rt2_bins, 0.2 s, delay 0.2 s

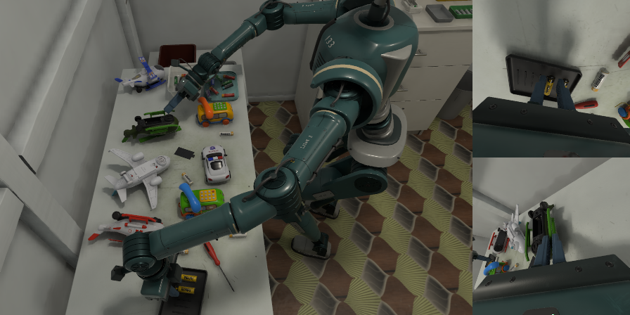R 590 197 825, 45 74 -50, 56 -67 -49, 6. L 306 709 780, -20 -5 -98, 25 -97 0, 22. Base. Camera 77 891 1614, 22 -58 -79, -93 -36 0

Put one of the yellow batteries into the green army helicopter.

0 128 128 128 128 128 128 255 128 128 127 128 128 128 204 128 128 128
